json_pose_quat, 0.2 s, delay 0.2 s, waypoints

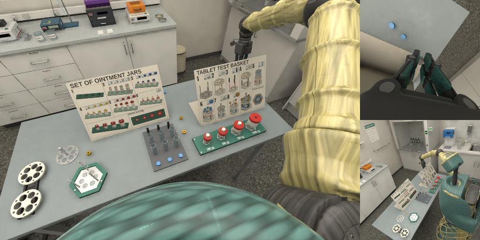R 832 -672 1025, -14 -2 -99, 15 -99 0, 13. Base. Head -20 51. Camera 122 -27 1602, 59 -21 -78, -34 -94 0
{"arm": {"position": [0.832, -0.672, 1.025], "rotation": [0.006, 0.994, 0.076, -0.073], "gripper": 0.013}, "base": [0.000, 0.000, 0.000], "head": [-0.343, 0.895]}

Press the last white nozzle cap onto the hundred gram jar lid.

{"arm": {"position": [0.813, -0.653, 1.120], "rotation": [0.005, 0.995, 0.072, -0.075], "gripper": 0.000}, "head": [-0.339, 0.896]}
